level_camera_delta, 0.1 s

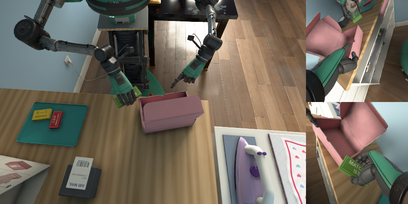R -125 635 377, 1 100 0, 56 0 -83, 51, tips 16 13 124, 21 78 125, 4 79 125, -13 79 122, -27 74 109. L 159 674 489, -2 100 -1, 73 2 69, 0, tips 32 -83 88, 27 -144 97, 5 -40 64, -10 -37 59, -21 -38 54. Base. Camera 1551, -2 88 47, 100 2 0

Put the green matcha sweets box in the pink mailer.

R550498498500502500485t500514498i500492499m500495499r500499500l500500500 L500500500t500500500i500500500m500500500r499501500l500500500 B500500500
